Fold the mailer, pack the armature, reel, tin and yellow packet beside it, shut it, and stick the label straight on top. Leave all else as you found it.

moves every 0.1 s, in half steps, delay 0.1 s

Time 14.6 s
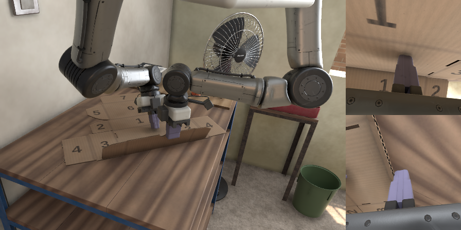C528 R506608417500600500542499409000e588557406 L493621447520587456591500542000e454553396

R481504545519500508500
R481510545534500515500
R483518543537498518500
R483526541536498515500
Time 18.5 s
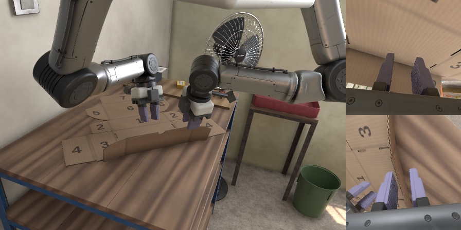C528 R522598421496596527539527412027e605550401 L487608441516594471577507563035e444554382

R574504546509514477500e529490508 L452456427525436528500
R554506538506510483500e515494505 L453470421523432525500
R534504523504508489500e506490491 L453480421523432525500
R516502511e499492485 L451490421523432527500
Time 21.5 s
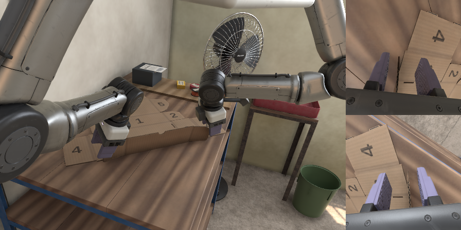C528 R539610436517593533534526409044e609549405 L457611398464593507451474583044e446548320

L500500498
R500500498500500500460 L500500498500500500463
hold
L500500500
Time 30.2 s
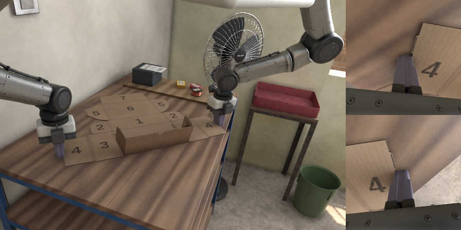C528 R552623468501600501590499543000e625541468 L425624407499600499590501543000e410529343

R491484496 L509484506
R491478496 L511480506
R489474496 L513476507
R489474494 L515474507
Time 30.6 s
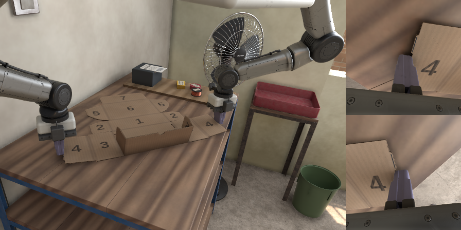C528 R552621468501600501590499543000e626540469 L425621407499600499590501543000e409528342

R485474493 L517474508
R484472490 L518474510
R482474490 L520476510
R482478490 L520478510
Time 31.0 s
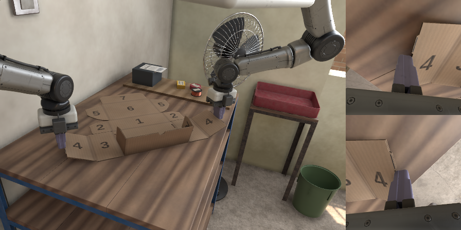C528 R550615467501600501590498543000e626539469 L426615408499600499590502543000e408526341

R480480490 L522480511
R484484490 L521484508
R502500500 L500500500e495494503
R524518511 L480518490
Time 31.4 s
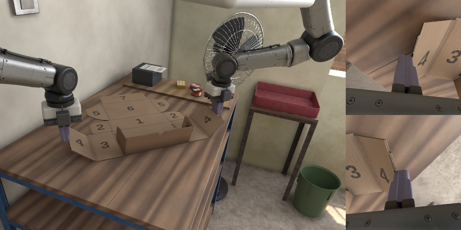C528 R548610466501600500590499543000e625540469 L429610409499600499590501543000e408525341

R535522517 L467522483
R536518515 L465518483
R522510511 L476510489
hold
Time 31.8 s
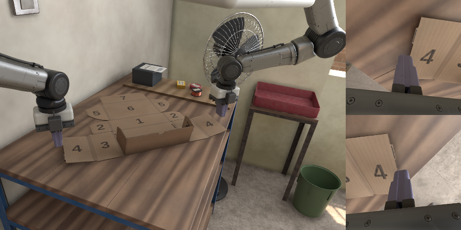C528 R554614468500600500590500543000e629536471 L423614406500600500590500543000e407523340

L498500500
R500500500
hold
hold
R492498511 L497498514
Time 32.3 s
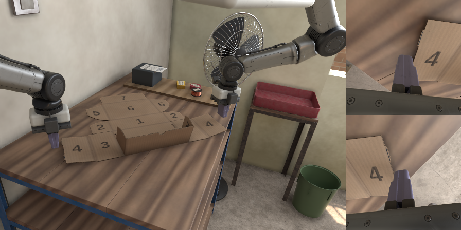C528 R555614469500600500590500543000e630536471 L422615406500600500590500543000e407523339

R479496522 L496496532
R455496540 L498494561
R437496550 L502494580
R416498550 L515498597
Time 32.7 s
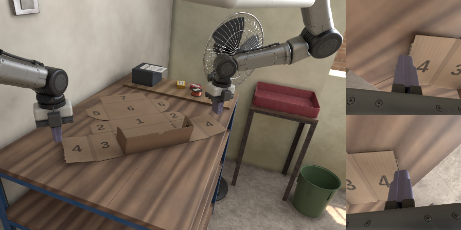C528 R548614475500600500590500543000e626538473 L422614415500600500590500543000e407525344

R402502541e416548520 L528502604
R403506525 L540508592
R416510509 L544510572e522524570
R440510496 L542510543
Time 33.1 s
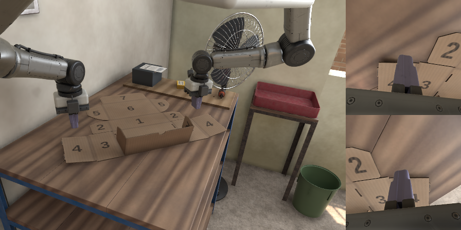C528 R528614483500600500590500543000e609547476 L428615435500600500590500543000e410532362

R461508492 L530508523
R481504494 L516506510
R495502497
hold
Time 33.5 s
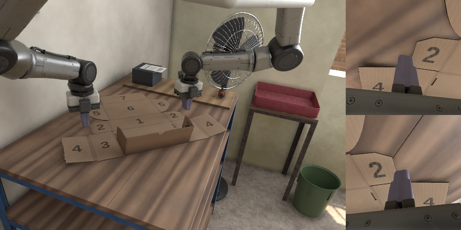C528 R521616482500600500590500543000e600552475 L434616440500600500590500543000e414535369

L500500500
hold
R502508500 L500506500
R502516500 L500514500
R502526500 L500526500
R502532500 L500532500
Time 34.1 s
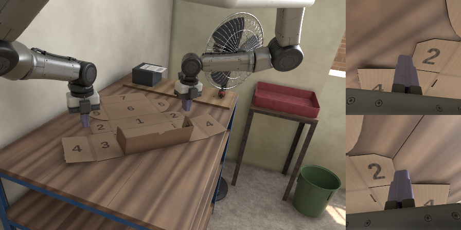C528 R521618481500600500590500543000e600552475 L434618440500600500590500543000e414535369

R502528500 L502528500
R500520500 L502520500
R496510497 L504510503
R489504494 L509502506
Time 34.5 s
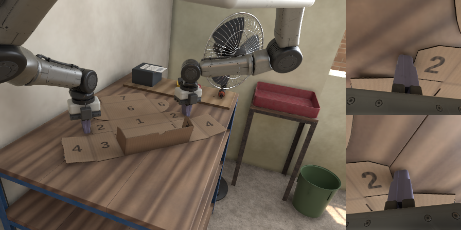C528 R521623482500600500590500543000e599553473 L434623440500600500590500543000e417538370

R487502493 L515500507
R485500493 L513500507
L505500503
R491498496 L505498503
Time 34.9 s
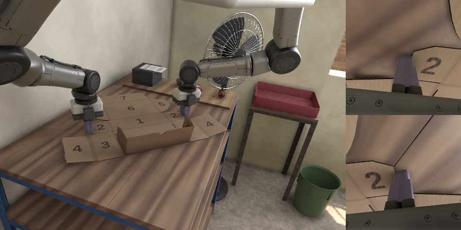C528 R520624481501600500590499543000e597554473 L436624441500600500590500543000e418538371

R491496496 L505494503
R491492496 L507490504
R493486496 L509486504
R493482496 L509484504
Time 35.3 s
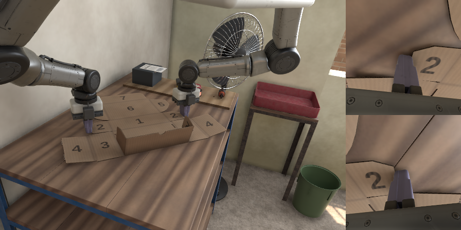C528 R520623481501600501590499543000e597554473 L436623441499600499590501543000e417538371

R491478496 L511480506
R489478496 L511478506
R487476495 L513476507
R485476493 L517476508
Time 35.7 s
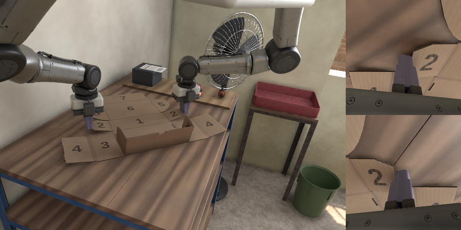C528 R519619480501600501590499543000e598554473 L436619441499600499590501543000e416537371

R483476492 L518478510
R483480492 L517482508
R496496499 L504496501e495494503
R511514506 L489516494
